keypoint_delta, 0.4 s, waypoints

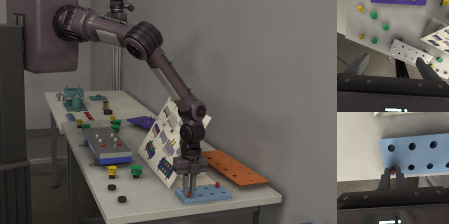R 94 601 1362, 0 100 0, 93 0 36, 13. L -240 147 2061, 0 100 0, 64 0 -77, 110. Base. Camera 640, 1 23 97, 100 -4 0

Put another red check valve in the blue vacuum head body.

R501490500504500502495500499 L500500500500500500500500500
